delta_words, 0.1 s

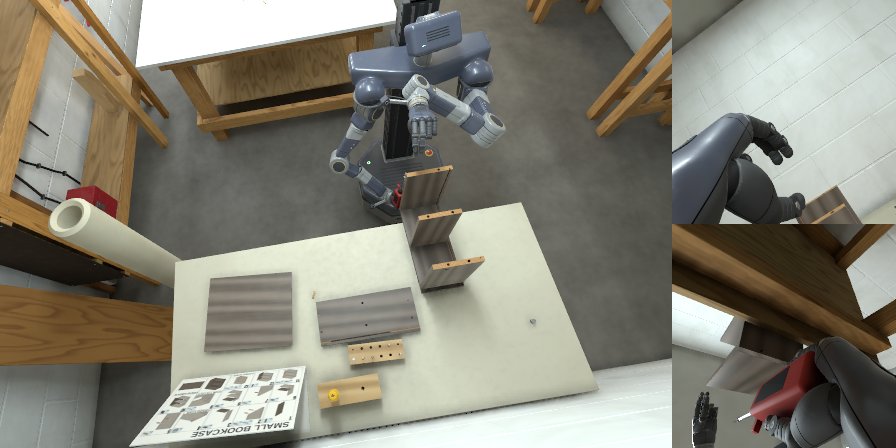R 167 1344 706, 0 -100 0, 47 0 -88, 35, tips 14 23 124, 19 73 125, 4 73 125, -12 61 120, -27 68 109. L 171 878 613, -1 47 -88, 1 88 47, 40, tips 15 -20 124, 24 -74 125, 7 -74 126, -10 -40 66, -21 -39 60. Base. Camera 2031, -7 91 40, 100 8 0

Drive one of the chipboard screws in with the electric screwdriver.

R down 18 tipaway 0 close 15t506549475i501468489m501480493r500501500l500500500 L down 20 away 1 close 1t500500500i500500500m500500500r500500500l500500500
